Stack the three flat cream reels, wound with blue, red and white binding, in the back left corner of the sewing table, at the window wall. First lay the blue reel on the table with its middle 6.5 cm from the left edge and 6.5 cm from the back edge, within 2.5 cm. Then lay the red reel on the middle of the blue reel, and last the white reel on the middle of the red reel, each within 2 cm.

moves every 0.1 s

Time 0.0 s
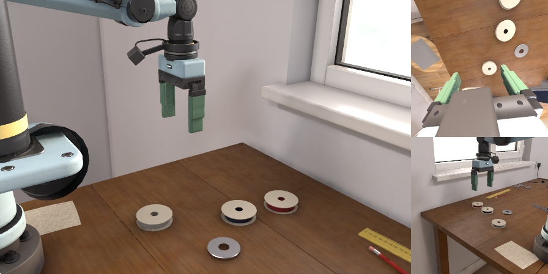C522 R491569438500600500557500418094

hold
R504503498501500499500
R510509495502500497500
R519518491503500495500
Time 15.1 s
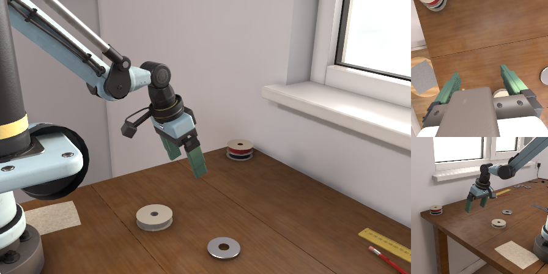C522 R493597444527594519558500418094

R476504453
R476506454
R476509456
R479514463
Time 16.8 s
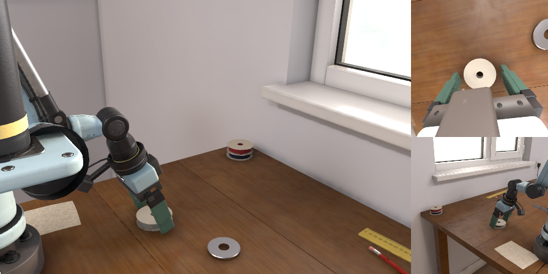C522 R478612419527594519558500418094

R500502500
hold
hold
hold
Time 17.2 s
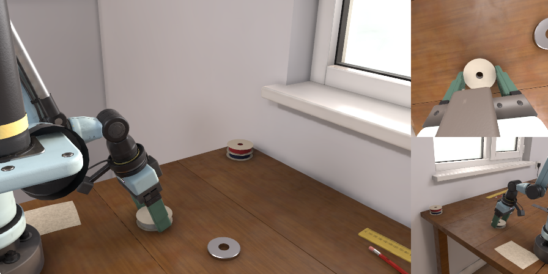C522 R478612418527595519558500418070

hold
hold
R501491502500500500490
R503482506500500500490
R510476517500500500490
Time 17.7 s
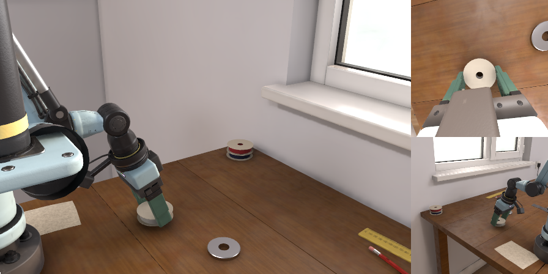C522 R479609420527595519558500418069

R518474529
R524478540
R526484547
R528490550
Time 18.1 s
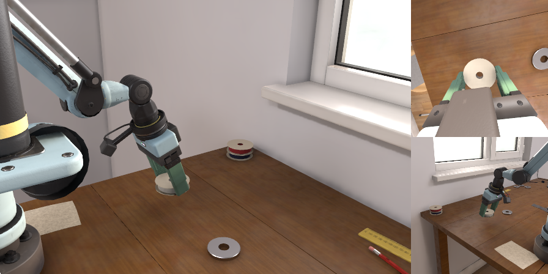C522 R488600435526595518557500418069

R528493550
R528496551
R528497551
R528498550
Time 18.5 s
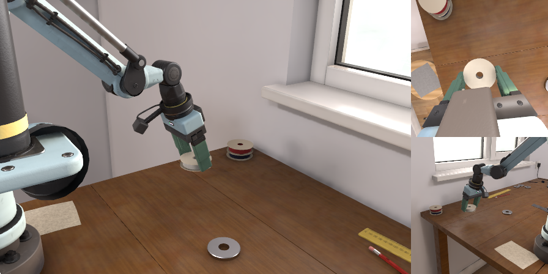C522 R500598456526595518557500418069

R528499550
R529501551
R530502551
R531503549
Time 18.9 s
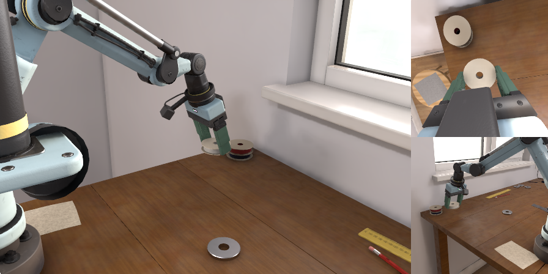C522 R511597477526595518557500418069

R532504548
R530505542
R526505534
R520504524
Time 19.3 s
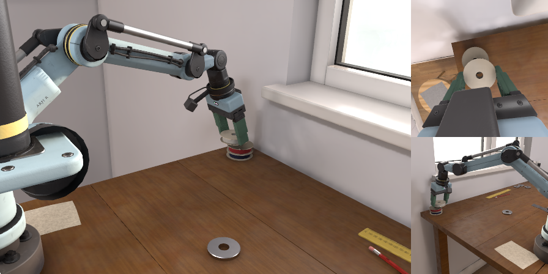C522 R523599495526595518557500418069

R514504516
R508503508
hold
R501500500
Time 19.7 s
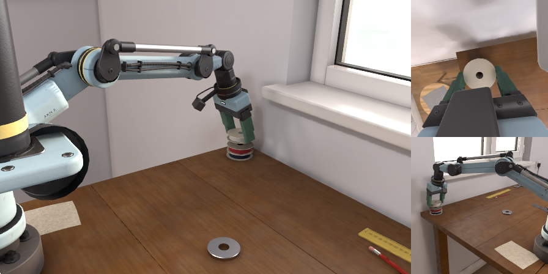C522 R527600499527595519558500418069

hold
hold
R500506500
R500511499
R500511499
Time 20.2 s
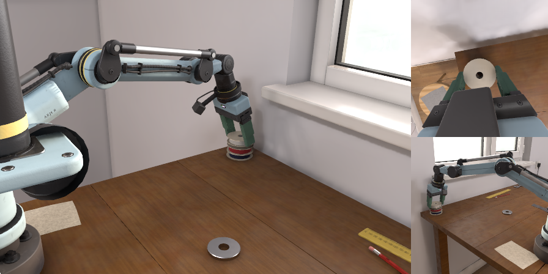C522 R527603499527595519558500418069

R500508500500500500525
hold
hold
R500500500
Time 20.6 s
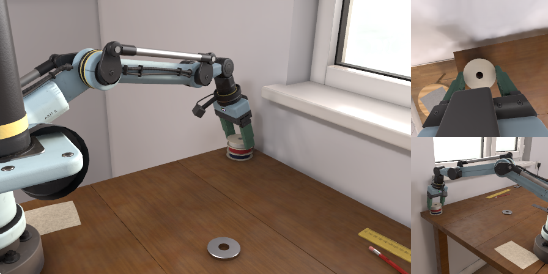C522 R527604499527595519558500418070

hold
hold
hold
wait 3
R498492498
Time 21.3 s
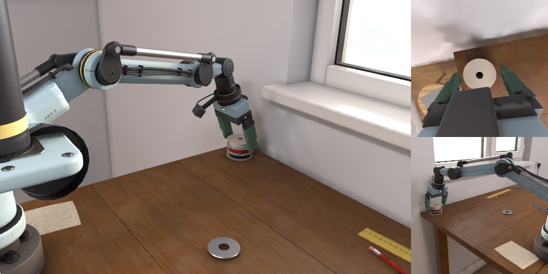C522 R527604499527595519558500418094

R495483495
R488474488
R481469480
R474470471
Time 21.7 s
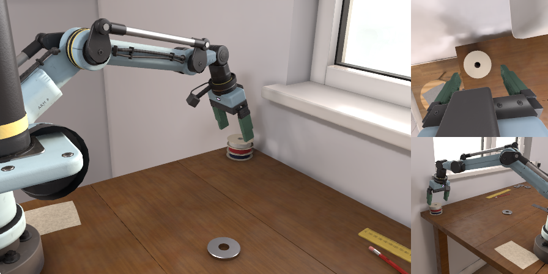C522 R522595494527594519558500418094

R470475466
R471481467
R475486471
R482491478
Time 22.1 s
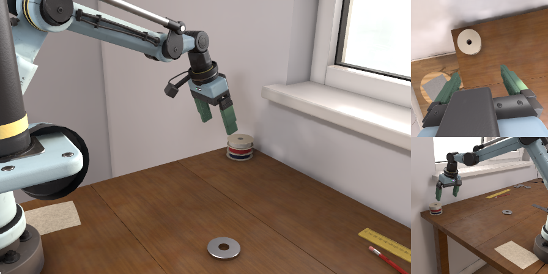C522 R511586481527594519558500418094

R489494485
R494497492
hold
hold
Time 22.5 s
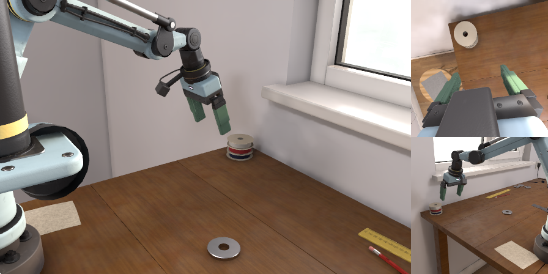C522 R508584477527594519558500418094

hold
hold
hold
hold
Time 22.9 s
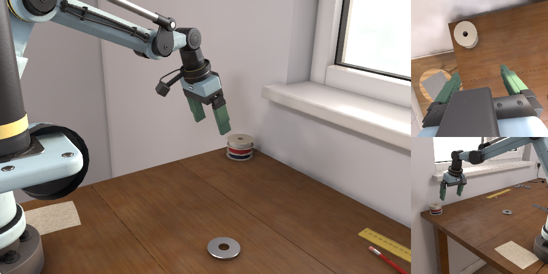C522 R508584477527595519558500418094

hold
hold
hold
hold
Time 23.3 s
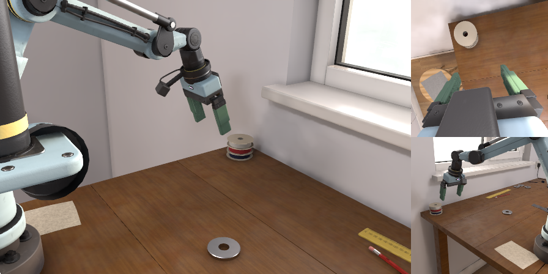C522 R508584477527595519558500418094

done
